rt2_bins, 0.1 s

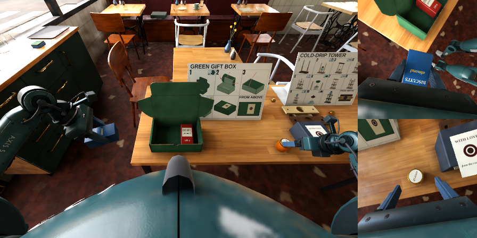R 406 -503 93, 48 -1 -88, -1 -100 1, 88. L 392 265 195, 13 -39 -91, -94 -35 1, 53. Base. Head 0 50. Camera 106 0 618, 64 0 -77, 0 -100 0

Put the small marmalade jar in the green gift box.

0 129 128 126 128 128 128 52 128 128 128 128 128 128 154 128 128 128 128 128
